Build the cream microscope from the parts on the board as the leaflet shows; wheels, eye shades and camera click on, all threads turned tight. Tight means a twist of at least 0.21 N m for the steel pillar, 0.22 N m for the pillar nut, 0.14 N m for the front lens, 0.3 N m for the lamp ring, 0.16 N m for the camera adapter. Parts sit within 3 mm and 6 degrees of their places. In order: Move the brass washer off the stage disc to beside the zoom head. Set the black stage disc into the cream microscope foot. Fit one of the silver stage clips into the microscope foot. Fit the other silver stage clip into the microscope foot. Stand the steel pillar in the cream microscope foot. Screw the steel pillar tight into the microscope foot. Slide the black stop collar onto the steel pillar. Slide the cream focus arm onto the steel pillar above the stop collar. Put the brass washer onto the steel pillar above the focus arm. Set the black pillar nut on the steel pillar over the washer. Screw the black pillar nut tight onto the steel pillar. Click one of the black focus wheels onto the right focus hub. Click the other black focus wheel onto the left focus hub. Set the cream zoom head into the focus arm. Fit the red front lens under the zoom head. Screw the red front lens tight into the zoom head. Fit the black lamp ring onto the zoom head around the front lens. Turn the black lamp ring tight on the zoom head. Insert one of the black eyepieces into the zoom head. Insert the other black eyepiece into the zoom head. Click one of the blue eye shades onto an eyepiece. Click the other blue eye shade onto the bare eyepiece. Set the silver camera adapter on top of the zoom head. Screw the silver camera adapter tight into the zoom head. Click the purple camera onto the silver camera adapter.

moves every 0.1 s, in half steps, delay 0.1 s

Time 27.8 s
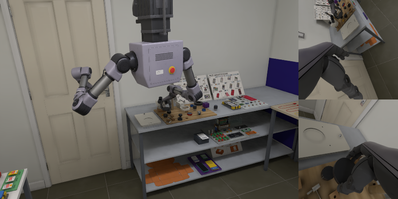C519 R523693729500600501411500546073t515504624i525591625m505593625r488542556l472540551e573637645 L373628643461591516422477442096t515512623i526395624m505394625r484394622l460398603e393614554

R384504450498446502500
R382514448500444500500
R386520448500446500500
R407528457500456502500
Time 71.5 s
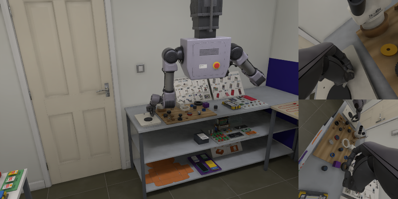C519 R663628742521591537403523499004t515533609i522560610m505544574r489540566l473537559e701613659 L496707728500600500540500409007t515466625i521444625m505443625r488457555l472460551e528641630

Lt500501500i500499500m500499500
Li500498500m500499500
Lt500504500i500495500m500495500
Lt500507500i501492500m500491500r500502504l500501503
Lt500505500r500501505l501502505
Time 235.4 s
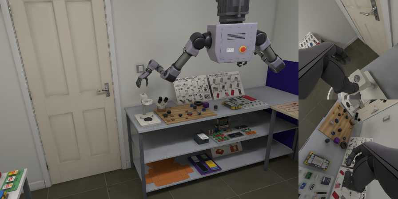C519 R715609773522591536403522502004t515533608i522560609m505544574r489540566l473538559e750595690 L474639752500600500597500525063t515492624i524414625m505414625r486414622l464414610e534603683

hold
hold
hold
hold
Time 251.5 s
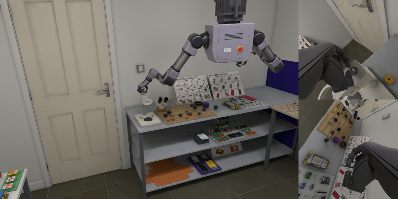C519 R715609773522591536403523502004t515533608i522560609m505544574r489540566l473538559e750595690 L475658741501600501599499514000t515463609i522445610m505456574r489460566l473463560e532607667

Lt500496500i500505500
L502490500t500496500i500505500
L502474500t500496500i500500499
L504454501500504502500t500498499i500503498
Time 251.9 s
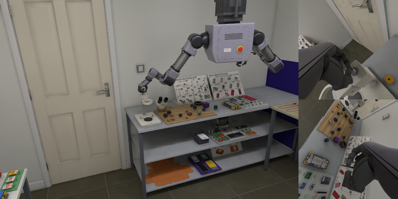C519 R715609773522591536403523502004t515533608i522560609m505544574r489540566l473538559e750595690 L475655741501600501599499514000t515460609i521448610m505457574r489460566l473463560e531606667

L506436501500510502500t501498498i500504498m500500498r500500498l500500498
L519438506497526505500t501497498i500506498m500500497r500500497l500500497
L536454511492546509500t501498499i500504499m500500497
L547470511490560508500m500500497r500500497l500500498
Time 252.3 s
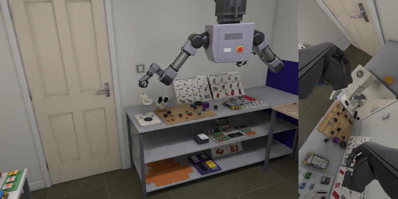C519 R715609773522591536403523502004t515533608i522560609m505544574r489540566l473538559e750595690 L480643742496600498600504494000t515459608i521450610m505456572r489460563l473463557e527604661

L549474512490564510500i500503498m500500497r500499498l500499498
L547476511492562511500r500499498
L550476514492564511500t500498499i500502498
L551474512490564510500m500500499
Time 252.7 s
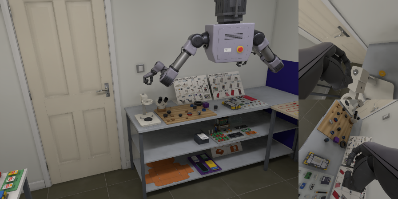C519 R715609773522591536403523502004t515533608i522560609m505544574r489540566l473538559e750595690 L490637745486599495585510448000t515459608i521450610m505456569r488459561l473462555e527604653

L549474512490564510500
L549476512490564508500
L549476512490564508500
L549476512492564511500
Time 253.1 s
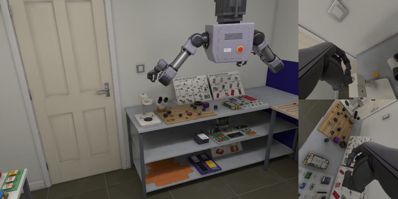C519 R715609773522591536403523502004t515533608i522560609m505544574r489540566l473538559e750595690 L500631747475597496550509414000t515459608i521450609m505456568r488459561l473462555e523600647

L549474512490564510500
L549476512490562508500
L550474514490564510500
L548476514488564510500i500502499
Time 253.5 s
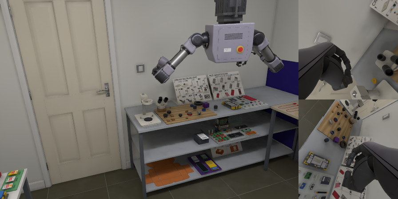C519 R715609773522591536403523502004t515533608i522560609m505544574r489540566l473538559e750595690 L511626750466594503503504400000t515459608i521450609m505456568r488459561l473462555e517593644

L548474514488564510500t501499499
L547474511490564508500
L549476512488564508500
L547474511488564508500
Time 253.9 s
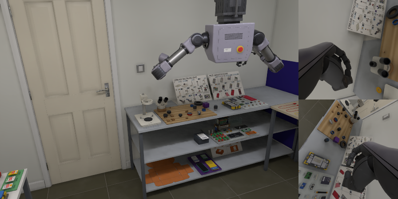C519 R715609773522591536403523502004t515533608i522560609m505544574r489540566l473538559e750595690 L523619754462592513451493413000t515460608i521450610m505456568r488459561l473462555e511588648

L547474511490564508500t500498499
L543474509490564508500
L545474511490564508500
L543474511490564508500
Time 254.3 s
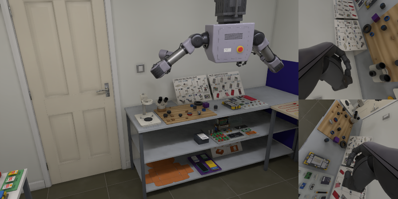C519 R715609773522591536403523503004t515533608i522560609m505544574r489540566l473538559e750595690 L531614756464590524420484442000t515460608i521450609m505456568r488459561l473462555e512589657

L541474508491562506500
L535478507493552507500
L525484505493536505500
L516492503496522501500
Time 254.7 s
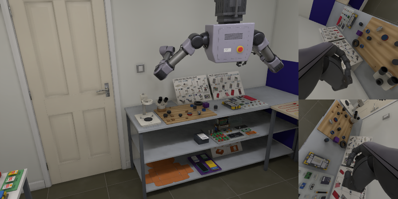C519 R715609773522591536403523503004t515533608i522560609m505544574r489540566l473538559e749595690 L539610758471590532405477478000t515460608i521450609m505456568r488459561l473462555e518595669

hold
hold
hold
hold
B501502502
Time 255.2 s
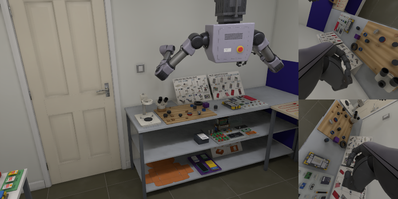C519 R715609773522591536403523503004t515533608i522560609m505544574r489540566l473538559e750595690 L540609758472590532405477481000t515460608i521450609m505456568r488459561l473462555e519595670

B503507507
B506515513
B509524520
B511531527
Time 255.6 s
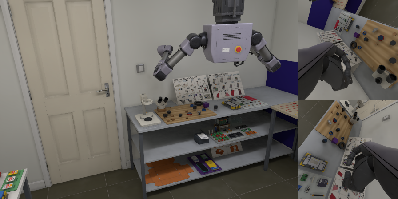C519 R705609778521591537403523499004t515533608i522560609m505544574r489540566l473538559e742595696 L530609756471590531405477477000t515460608i521450609m505456568r488459561l473462555e512595667

B514537534
B516543538
B518549543
B519554547
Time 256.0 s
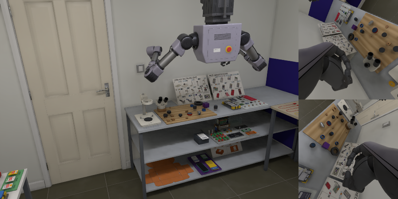C519 R671609790516591539403523488004t515533608i522560609m505544574r489540566l473538559e717595713 L500609748467590528408477467000t515460608i521450609m505456568r488459561l473462555e492595658

L500500500 B521559552
B522562554
B522564557
B522566559
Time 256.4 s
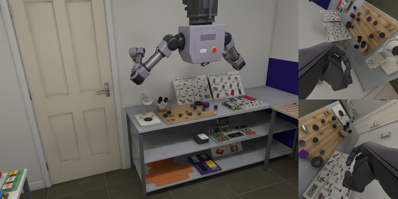C519 R620609800510591541407523472004t515533608i522560609m505544574r489540566l473538559e678595731 L458609731463590522415477452000t515460608i521450609m505456568r488459561l473462555e465595640

B523567559
B523566558
B523566558
B522562555
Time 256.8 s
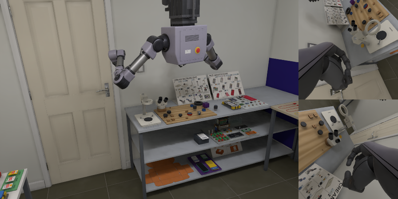C519 R563609801502591542413523456004t515533608i522560609m505544574r489540566l473538559e633595744 L417609704460590515425477438000t515460608i521450609m505456568r488459561l473462555e440595616

B521560553
B519556549
B518551545
B517545540
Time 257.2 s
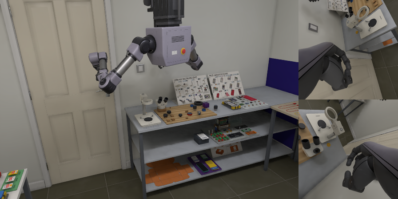C519 R516609793496591542421523443004t515533608i522560609m505544574r489540566l473538559e593595748 L385609675458590509435477427000t515460608i521450609m505456568r488459561l473462555e422595592

B515540535
B512534530
B510527525
Lt501498499 B508519518
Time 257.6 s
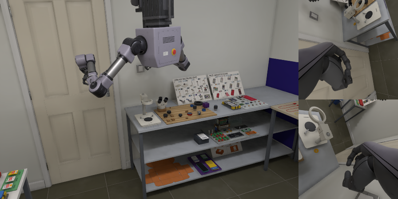C519 R487609785492591541427523436004t515533608i522560609m505544574r489540566l473538559e568595748 L368609655458590505443477421000t515460608i521450609m505456568r488459561l473462555e413595576

B505512511
hold
hold
hold
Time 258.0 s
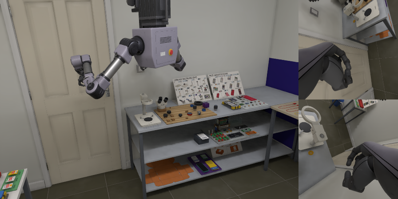C519 R481609784491591541428523434004t515533608i522560609m505544574r489540566l473538559e563595748 L366609651458590504444477420000t515460608i521450609m505456568r488459561l473462555e411595573

hold
hold
hold
R499522496498504500500t500498500i500502501
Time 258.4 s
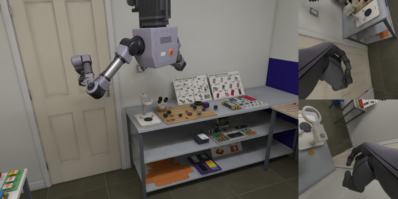C519 R481609784491591541428523434004t515533608i522560609m505544574r489540566l473538559e564595748 L366609651457590504444477420000t515460608i521450609m505456568r488459561l473462555e411595573

R496550489494506501500t500494500i500506501
R493586482487510502500t500491500i501509500
R492612478485516501500t500489501i501510500
R491628474484518501500t500489501i501511500
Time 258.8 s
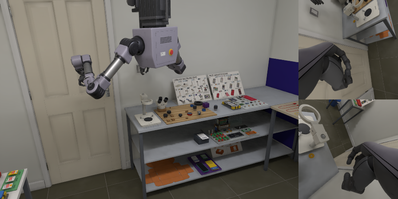C519 R480626780494594534423517439017t515525609i523569610m505544574r489540566l473538559e561605737 L366609652457590504444477420000t515460608i521450609m505456568r488459561l473462555e411596573

R491630472484518501500t500491501
R493628474484518501500t500495499
R493628474484518501500
R491628474486518499500
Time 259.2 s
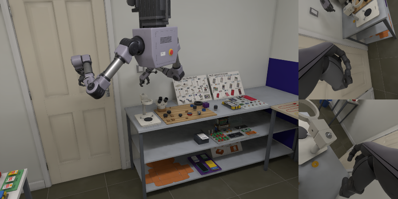C519 R479655774498598522415509448029t515516609i524576610m505544574r489540566l473538559e555614722 L365609651457590504444477420000t515460608i521450609m505456568r488459561l473462555e411596573

R491630474485518501500
R491630474484518501500
R493628476484518501500
R491628476485518501500
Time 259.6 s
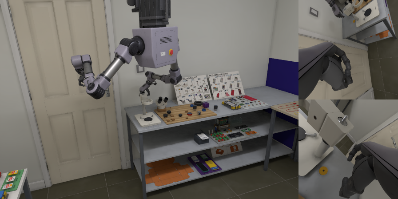C519 R477684768500600509409504459029t515516608i524576610m505544574r489540566l473538559e547619714 L365609651457590504444477420000t515460608i521450609m505456568r488459561l473462555e411596573

R493620476485516501500
R495592483490514500500
R496560489494510501500
R497530493
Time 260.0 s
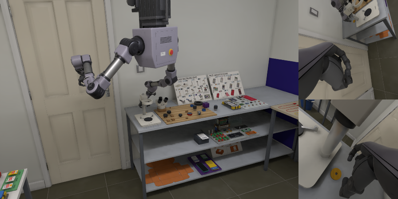C519 R476705763500600500405500469029t515516608i524576610m505544574r489540566l473538559e538619715 L365609651457590504444477420000t515460608i521450609m505456568r488459561l473462555e411596573

hold
R500500502
hold
R500502502
R500512502
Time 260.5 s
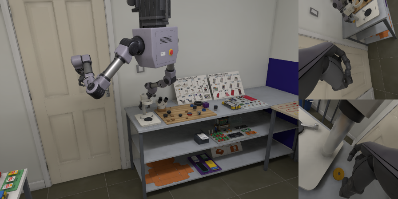C519 R476706763500600500405500469029t515516608i524576610m505544574r489540566l473538559e537619715 L365609651457590504444477420000t515460608i521450609m505456568r488459561l473462555e411595573

R502524500
R502534498
R502538498
R500534500
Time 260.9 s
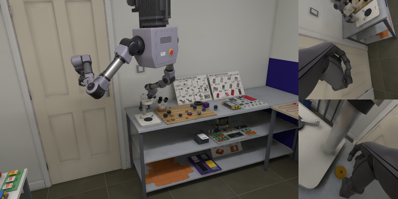C519 R476712763500600500405500469029t515516608i524576610m505544574r489540566l473538559e533618718 L366609651457590504444477420000t515460608i521450609m505456568r488459561l473462555e411595573

R500524502
R500514500
hold
hold
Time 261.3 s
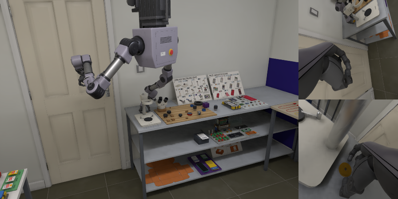C519 R476716763500600500405500469029t515516608i524576610m505544574r489540566l473538559e529617720 L365609651457590504444477420000t515460608i521450609m505456568r488459561l473462555e411595573

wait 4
R502500500
Li500501499
hold
hold
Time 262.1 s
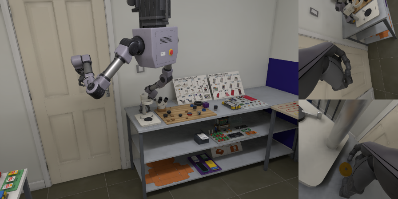C519 R476716763500600500405500469029t515516608i524576610m505544574r489540566l473538559e530617720 L365609651457590504444477420000t515460608i521449609m505456568r488459561l473462555e411595573

R500502500
R500504500
R498506500 Li500502499
R498508500
R500506500
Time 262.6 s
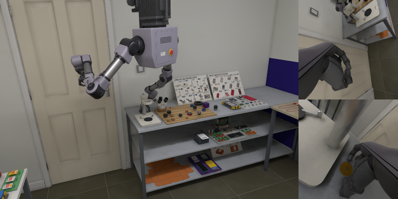C519 R476718763500600500405500469029t515516608i524576609m505544574r489540566l473538559e528616721 L365609651457590504444477420000t515460608i521449609m505456568r488459561l473462555e411595573

R500500500
hold
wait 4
R502500500t500502500
Rt500506500i500496500
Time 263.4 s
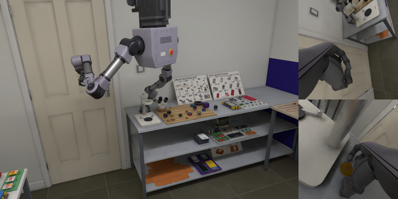C519 R476718763500600500405500469029t515516608i524576610m505544574r489540566l473538559e528616721 L365609651457590504444477420000t515460608i521449609m505456568r488459561l473462555e411595573

Rt500506500i499495500
Rt500505500
Rt500503500i499495500
Ri499495500
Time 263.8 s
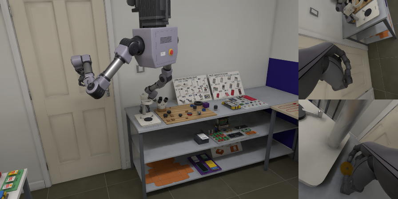C519 R477718763500600500405500469020t515523608i523571610m505544574r489540566l473538559e528616721 L365609651457590504444477420000t515460608i521449609m505456568r488459561l473462555e411595573

Ri500499500
R500502500t500499500i500499499
Rt501502499i500497498m500500497r500501498l500500498
Rr500500497
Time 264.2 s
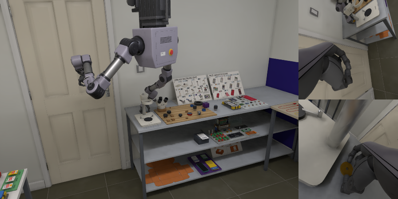C519 R476718763500600500405500469019t515522608i523570609m505544573r489540565l473538559e528616721 L365609651457590504444477420000t515460608i521449609m505456568r488459561l473462555e411595573

Rt501504499i500496499m500500497l500500497
Rm500500497r500500497
R500502500t500504500m500500497r500500497l500500498
Ri500496499m500500497l500501498
Rt500504499i500495499m500500497r500501498
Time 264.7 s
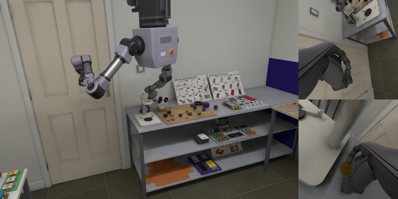C519 R476718763500600500405500469019t516523608i523569609m505544569r489540561l473538556e528616721 L365609651457590504444477420000t515460608i521449609m505456568r488459561l473462555e411595573

R500502498r500501498l500501498
Rt500505499m500501497l500501498
Ri500495499r500501498
hold
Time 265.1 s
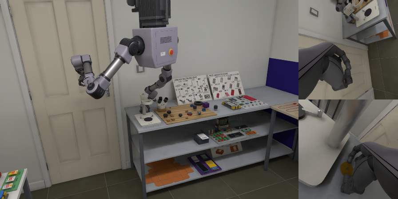C519 R476718763500600500405500469019t515523608i523569609m505545565r488542558l472539553e528616721 L365609651457590504444477420000t515460608i521449609m505456568r488459561l473462555e411595573

R500500500m500500498r500501498l500501498
R500496500
R500490500
R502474500t502507498i500494498r500501499
R502456498
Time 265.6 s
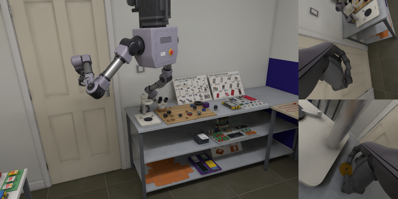C519 R476716763500600500405500469017t515524608i523568609m505545563r488542557l472540551e531617719 L365609651457590504444477420000t515460608i521449609m505456568r488459561l473462555e411595573

R500430498
R498402498
R500386498
R499378496
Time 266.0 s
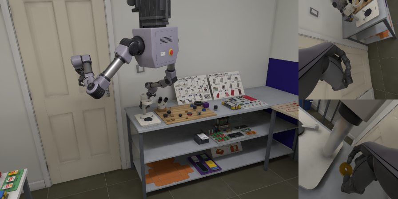C519 R476698762500600501405500469017t515524608i523568610m505545563r488543556l472540551e544620712 L365609651458590504444477420000t515460608i521449609m505456568r488459561l473462555e411595573

R499376496498498500500
R499378496
R499378494498498500500
R500380490498496500500
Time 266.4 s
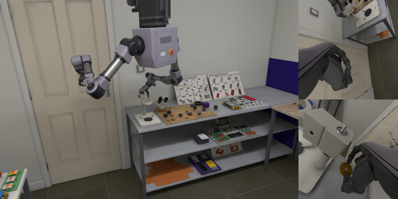C519 R476671761500600501405500468017t515524608i523568610m505545563r488543556l472540551e553618712 L365609651458590504444477420000t515460608i521449609m505456568r488459561l473462555e411595573

R498376487
R497378485498496500500
R494400468498490500500
R492422447498484500500
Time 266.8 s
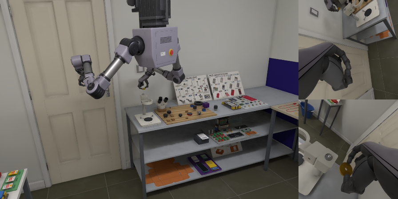C519 R476645758500600501406501465017t515524608i523568610m505545563r488543556l472540551e557616718 L366609651458590504444477420000t515460608i521449609m505456568r488459561l473462555e411595573

R493480435498482500500
R492536439498482502500
R494554458498488502500
R497546483
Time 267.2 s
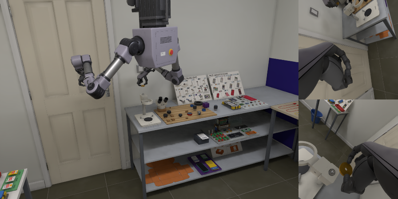C519 R475644745500600500411500454017t515524608i523568610m505545563r488543556l472540551e552620707 L365609651457590504444477420000t515460608i521449609m505456568r488459561l473462555e411596573

R500524500
R500508500
hold
hold
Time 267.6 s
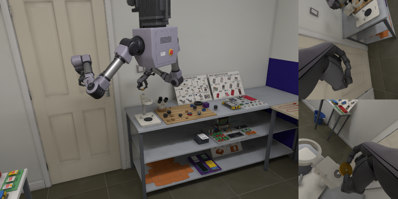C519 R475649744500600500412500453017t515524608i523568610m505545563r488543556l472540551e551620705 L366609651457590504444477420000t515460608i521449609m505456568r488459561l473462555e411595573

hold
R500500500
L504500503
L514500511505504497500
L530502524512506492500
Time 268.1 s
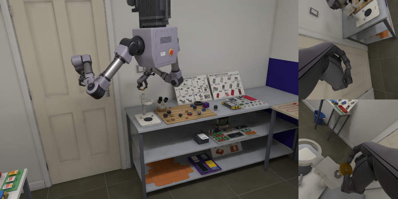C519 R475649744500600500412500453017t515524608i523568610m505545563r488543556l472540551e551620705 L367609653458591506443479421000t515460608i521449609m505456568r488459561l473462555e411596574

R500500500 L551504541519510487500
L571506555526516485500
L577506562528518483500
L569506555526514485500
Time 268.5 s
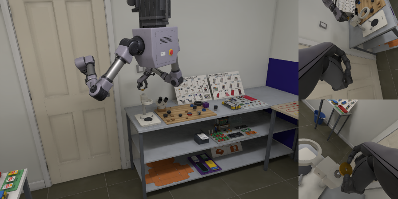C519 R475649744500600500412500453017t515524608i523568610m505545563r488543556l472540551e551620705 L381610664469592525434498425000t515460608i521449609m505456568r488459561l473462555e417602576

L551506543519510487500
L531504527512508492500
hold
L504500501
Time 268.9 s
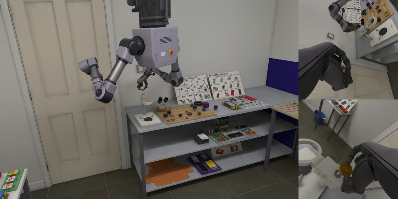C519 R475649744500600500412500453017t515524608i523568610m505545563r488543556l472540551e551620705 L389611671477590536430510429000t515460608i521449609m505456568r488459561l473462555e421606581

hold
L500500500
R500502500
R500510500496500497500
R500516500495500497500
